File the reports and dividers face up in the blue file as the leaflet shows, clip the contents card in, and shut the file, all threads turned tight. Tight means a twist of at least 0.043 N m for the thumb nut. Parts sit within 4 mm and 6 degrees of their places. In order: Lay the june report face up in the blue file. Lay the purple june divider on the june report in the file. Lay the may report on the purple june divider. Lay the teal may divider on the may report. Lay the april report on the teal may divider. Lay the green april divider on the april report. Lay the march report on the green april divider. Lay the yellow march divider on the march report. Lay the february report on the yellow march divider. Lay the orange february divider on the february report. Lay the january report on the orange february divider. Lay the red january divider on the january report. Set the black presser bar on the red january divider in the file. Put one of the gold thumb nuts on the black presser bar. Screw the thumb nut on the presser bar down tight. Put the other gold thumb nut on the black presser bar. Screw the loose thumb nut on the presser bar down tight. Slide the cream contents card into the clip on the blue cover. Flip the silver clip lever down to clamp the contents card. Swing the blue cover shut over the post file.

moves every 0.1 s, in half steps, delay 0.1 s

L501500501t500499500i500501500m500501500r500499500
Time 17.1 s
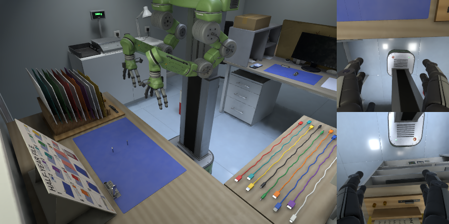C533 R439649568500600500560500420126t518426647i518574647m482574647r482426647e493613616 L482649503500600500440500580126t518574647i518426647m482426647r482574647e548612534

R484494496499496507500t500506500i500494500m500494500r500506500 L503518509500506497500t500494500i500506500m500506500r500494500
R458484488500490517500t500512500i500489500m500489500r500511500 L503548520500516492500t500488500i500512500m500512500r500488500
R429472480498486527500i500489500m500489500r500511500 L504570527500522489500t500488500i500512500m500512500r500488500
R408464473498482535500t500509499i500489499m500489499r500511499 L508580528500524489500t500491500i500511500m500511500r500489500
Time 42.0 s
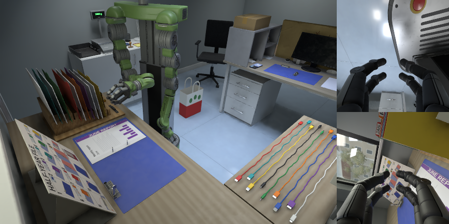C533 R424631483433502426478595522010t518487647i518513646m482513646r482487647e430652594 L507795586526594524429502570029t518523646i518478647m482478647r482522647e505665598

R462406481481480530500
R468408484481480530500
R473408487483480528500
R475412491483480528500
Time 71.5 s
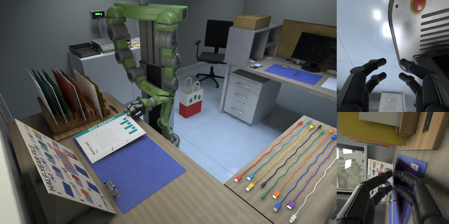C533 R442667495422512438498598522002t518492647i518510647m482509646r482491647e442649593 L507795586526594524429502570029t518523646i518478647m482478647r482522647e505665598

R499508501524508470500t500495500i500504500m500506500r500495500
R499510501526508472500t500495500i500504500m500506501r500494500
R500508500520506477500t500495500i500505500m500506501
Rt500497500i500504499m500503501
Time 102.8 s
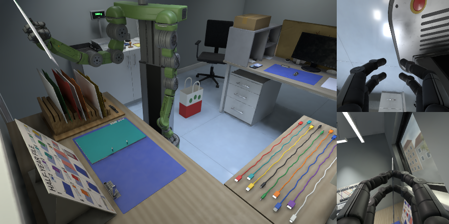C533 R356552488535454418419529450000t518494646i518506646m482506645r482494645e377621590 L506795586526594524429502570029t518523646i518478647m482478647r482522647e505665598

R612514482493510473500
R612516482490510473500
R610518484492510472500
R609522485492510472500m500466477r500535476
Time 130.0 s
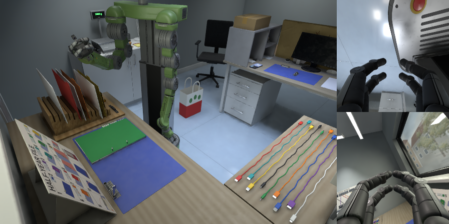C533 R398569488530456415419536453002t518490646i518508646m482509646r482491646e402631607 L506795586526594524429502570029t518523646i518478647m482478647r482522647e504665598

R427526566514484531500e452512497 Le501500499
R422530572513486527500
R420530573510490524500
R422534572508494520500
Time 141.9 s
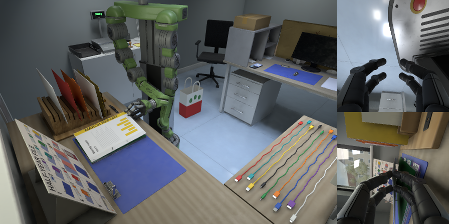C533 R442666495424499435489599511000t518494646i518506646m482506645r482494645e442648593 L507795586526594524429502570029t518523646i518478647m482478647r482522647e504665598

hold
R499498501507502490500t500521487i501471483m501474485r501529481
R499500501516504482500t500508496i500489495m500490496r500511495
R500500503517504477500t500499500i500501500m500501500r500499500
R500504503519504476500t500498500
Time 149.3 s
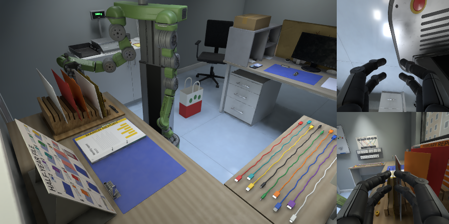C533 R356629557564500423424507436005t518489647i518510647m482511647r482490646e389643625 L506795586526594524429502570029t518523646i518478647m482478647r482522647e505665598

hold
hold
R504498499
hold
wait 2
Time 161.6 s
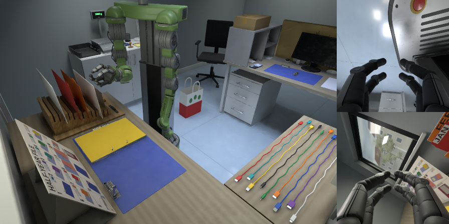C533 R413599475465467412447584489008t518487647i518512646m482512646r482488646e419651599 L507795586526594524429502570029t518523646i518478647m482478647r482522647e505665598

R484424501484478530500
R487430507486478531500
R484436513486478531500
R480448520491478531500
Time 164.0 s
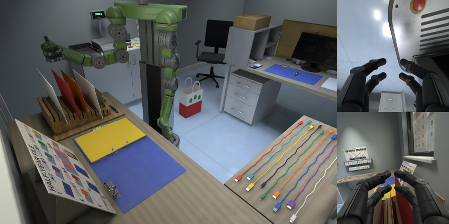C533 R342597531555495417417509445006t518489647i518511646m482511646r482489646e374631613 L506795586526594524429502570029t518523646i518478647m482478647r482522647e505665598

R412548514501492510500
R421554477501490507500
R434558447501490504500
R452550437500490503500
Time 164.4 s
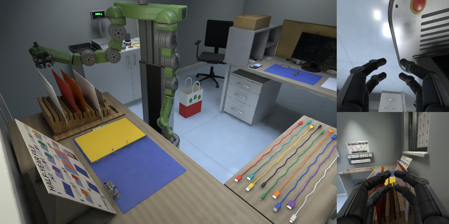C533 R324608532561500420421506440006t518489647i518511646m482511646r482489646e358625611 L506795586526594524429502570029t518523646i518478647m482478647r482522647e505665598

R466538446500492500500
R486518469500496500500
R500504489
hold
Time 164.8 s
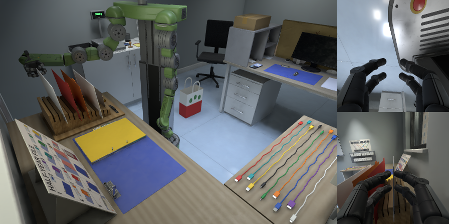C533 R317616523565500424424506435006t518489647i518511646m482511646r482489646e347617603 L506795586526594524429502570029t518523646i518478647m482478647r482522647e505665598

hold
hold
hold
R506496497
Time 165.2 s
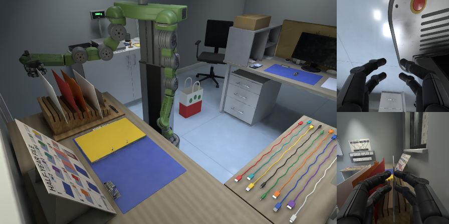C533 R317616523564500423424506436006t518489647i518511646m482511646r482489646e347617603 L506795586526594524429502570029t518523646i518478647m482478647r482522647e505665598

R506496497
hold
R506498500
hold
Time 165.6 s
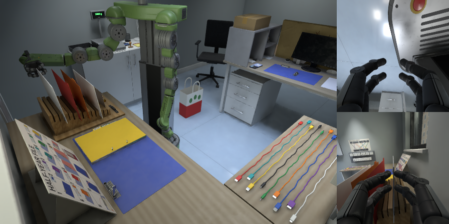C533 R318615523564500424424506436006t518489647i518511646m482511646r482489646e348618602 L506795586526594524429502570029t518523646i518478647m482478647r482522647e505665598

hold
R507496490
R514496480501500499500
R514496483
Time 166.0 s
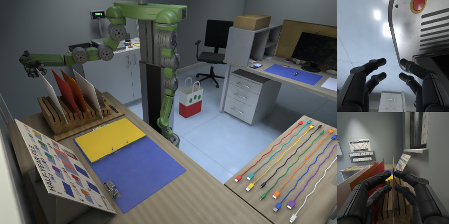C533 R319615521564500424424506436006t518489647i518511646m482511646r482489646e348618602 L506795586526594524429502570029t518523646i518478647m482478647r482522647e505665598

R511498492
R509498494
R507498496t500503500i500498500m500498500r500502500
R507498496t500505500i500496500m500495500r500504500
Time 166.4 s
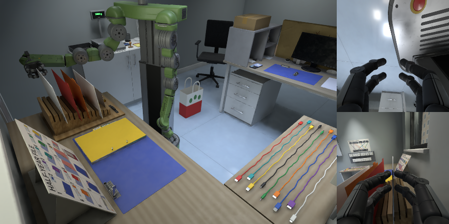C533 R320615519564500424424507436006t518489647i518511646m482511646r482489646e349618601 L506795586526594524429502570029t518523646i518478647m482478647r482522647e505665598

Rt500505500i500495500r500505500
Rt500505500i500495500m500495500r500505500
Rt500505498i500493497m500493497r500506497
Rt500516492i500478488m500478488r500521488
Rt500525484i500466476m500465476r500534477
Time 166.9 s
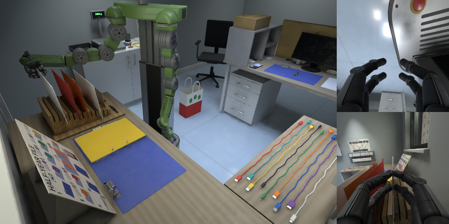C533 R321615518564500424424507436000t518493648i518508647m482508647r482492647e349618601 L506795586526594524429502570029t518523646i518478647m482478647r482522647e505665598

Rt500527481i500462472m500462472r500537473
Rt500527482i500463473m500463473r500536474
Rt500526483
R503498503r500535475
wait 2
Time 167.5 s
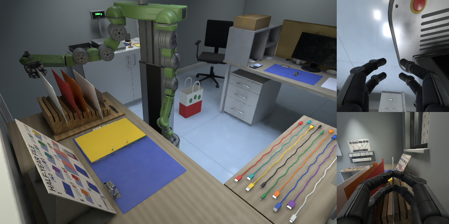C533 R321615518564500423424507436000t518494646i518507646m482506646r482494645e350619601 L506795586526594524429502570029t518523646i518478647m482478647r482522647e505665598

R499472504
R496442504
R497412500497500500500
R503396494493500496500
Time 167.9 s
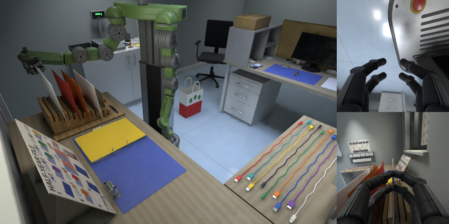C533 R320608519564500423424507436000t518494646i518507646m482506646r482494645e349616601 L506795586526594524429502570029t518523646i518478647m482478647r482522647e505665598

R511388483489502491500
R519390473486502489500
R523392469485502487500
R523392469485502487500e507468482
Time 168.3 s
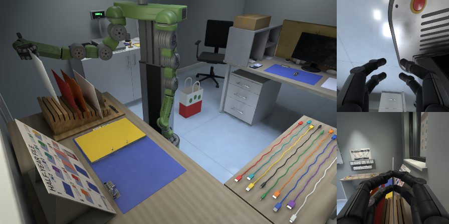C533 R322585514564491423424506436000t518494646i518507646m482506646r482494645e348609598 L506795586526594524429502570029t518523646i518478647m482478647r482522647e505665598

R524394470485502484500e510470482
R531394469483502483500e514480480
R548406466485504482500e530502482
R567422462486508477500e548522486
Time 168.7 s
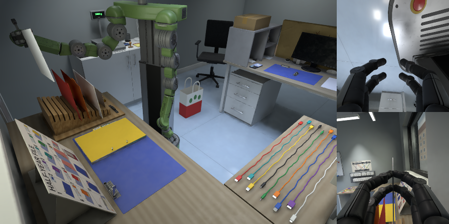C533 R327562507561476424423508436000t518495646i518507646m482506646r482494645e350603594 L506795586526594524429502570029t518523646i518478647m482478647r482522647e504665598

R588454461490510473500e571550495
R603478462492512472500e588564503
R611494464493512470500
R612496465495512469500
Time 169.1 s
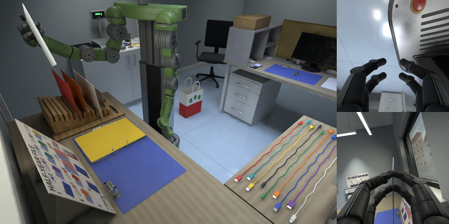C533 R346553498549462422421519441000t518494646i518507646m482506646r482494645e364611592 L506795586526594524429502570029t518523646i518478647m482478647r482522647e505665598

R612502465493512467500
R611506467493512467500
R609510468495512466500
R609512468495512466500
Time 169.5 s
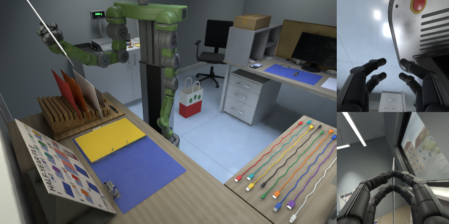C533 R369554490532450419422535448000t518494646i518507646m482506646r482494645e384623595 L506795586526594524429502570029t518523646i518478647m482478647r482522647e505665599

R609514468493512467500
R609518468493514467500
R603526471495514463500
R598538477497514463500
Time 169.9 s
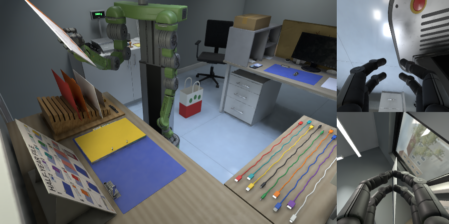C533 R392557483510442419428551454000t518494646i518507646m482506645r482494645e400630599 L506795586526594524429502570029t518523646i518478647m482478647r482522647e505665598

R581554482500518463500
R562568489503520466500
R547580499506520466500m500464475r500535476
R537586506506520466500
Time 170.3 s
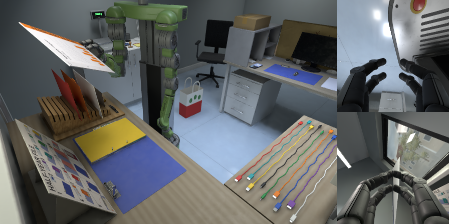C533 R408571479485444418437569464000t518494646i518506645m482506645r482494645e411642597 L507795586526594524429502570029t518523646i518478647m482478647r482522647e505665598

R532592510506520466500e534530509
R534596512507520468500
R535600516507520468500t500527482i500465475m500465476r500536474
R537602517507520468500
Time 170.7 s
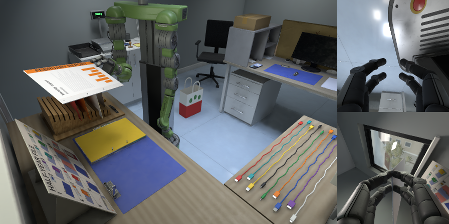C533 R415592481461456419452585477000t518493646i518506645m482506645r482493646e418649599 L507795586526594524429502570029t518523646i518478647m482478647r482522647e505665598

R539602517509520469500
R539600517507518470500
R539598520506518472500
R542596523506518472500
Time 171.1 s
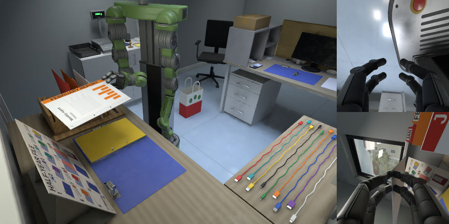C533 R423614485442472423469595489000t518493646i518506645m482506645r482493646e425652600 L507795586526594524429502570029t518523646i518478647m482478647r482522647e505665598

R544596524507516473500
R545596526507516473500
R547594524506516475500
R547586524506516477500
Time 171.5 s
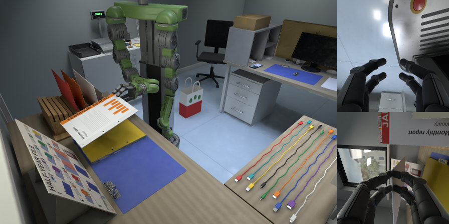C533 R433636490429489430487599497000t518493646i518506645m482506645r482493646e432651597 L507795586526594524429502570029t518523646i518478647m482478647r482522647e505665598

R538572521506512480500
R528552517504508484500
R514526511t500528481i500466476
R503508506500502497500
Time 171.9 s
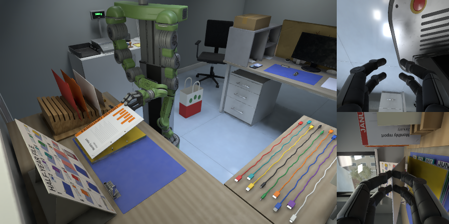C533 R441651494423501436500600501000t518493646i518506645m482506645r482493646e439649594 L507795586526594524429502570029t518523646i518478647m482478647r482522647e505665598

hold
R499498501
R499500501
R500512503
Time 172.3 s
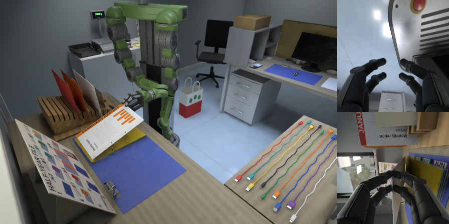C533 R441651494423502436501600502000t518493646i518506645m482506645r482493646e440648594 L507795586526594524429502570029t518523646i518478647m482478647r482522647e505665598

R500526503500500500500
R500532503501500501500
R500534503501498501500
R500530503503498500500
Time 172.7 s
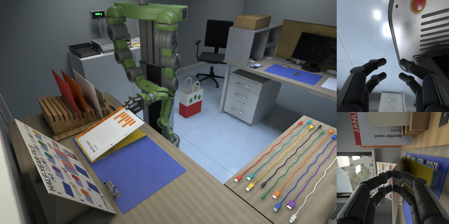C533 R441657494423502436500600503000t518494646i518506645m482506645r482493646e440649594 L507795586526594524429502570029t518523646i518478647m482478647r482522647e505665598

R499524504i500466477m500466477r500537473
R500516503
R500514503
R500514503
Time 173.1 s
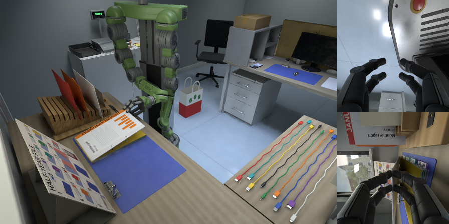C533 R441662495424503436500600504000t518494646i518506645m482506645r482493646e440649594 L507795586526594524429502570029t518523646i518478647m482478647r482522647e505665598

R500516503
R500516503501500499500
R500514503
R500510503503500503500
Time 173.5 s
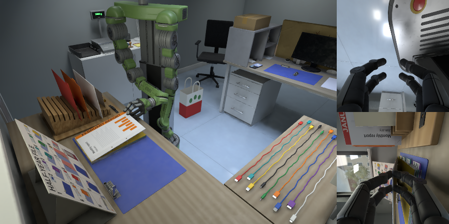C533 R441666495424503436501600505000t518494646i518506645m482506645r482494646e441650594 L507795586526594524429502570029t518523646i518478647m482478647r482522647e505665598

R501506501507500507500
R500502500510500507500
R500500500510500507500
R500498500511502509500
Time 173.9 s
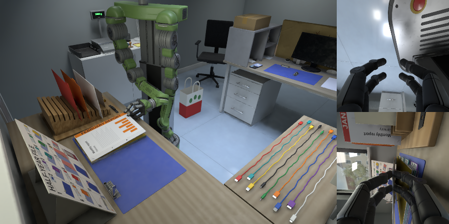C533 R442667495423503436496599510000t518494646i518507645m482506645r482494646e441649593 L507795586526594524429502570029t518523646i518478647m482478647r482522647e505665598

R501498501511502509500
Ri500464475m500465476
hold
R499498501
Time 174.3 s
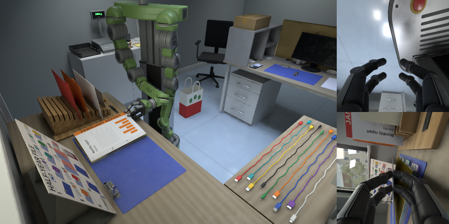C533 R442667495423503436492598515000t518495645i518507646m482506646r482494645e442648592 L507795586526594524429502570029t518523646i518478647m482478647r482522647e505665598

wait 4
R496500501
hold
hold
hold
R499500501507502487500t500514493i500480490m500481490r500520489
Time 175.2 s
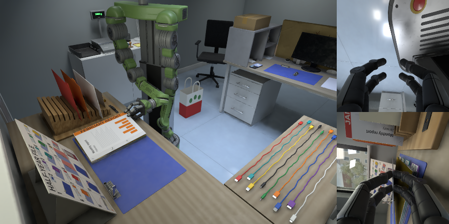C533 R442667495423503436492599515000t518495645i518507646m482506646r482494645e442648592 L507795586526594524429502570029t518523646i518478647m482478647r482522647e505665598

R497500503516504476500t499500500i500499500m500499500r500501500
R497502503519506470500t500499500i500501500m500501500r500499500
R496506501520506469500t500498500r500498500
R497508500519506468500t500498500i500500499m500501499r500498500
